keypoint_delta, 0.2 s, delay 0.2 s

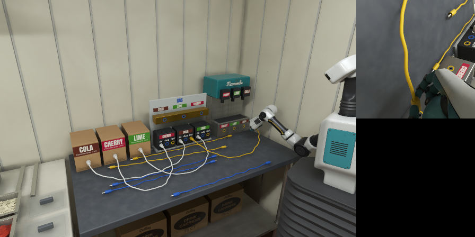R 577 672 1571, 20 64 74, -87 47 -17, 4, tips 18 33 106, 19 59 108, 6 45 63, -10 43 56, -22 42 51. Base. Camera 753, 0 35 94, 100 0 0

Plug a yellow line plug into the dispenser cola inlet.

R499499499496502499504498501t500507497i501491495m500500500r500500500l500500500 B530458499
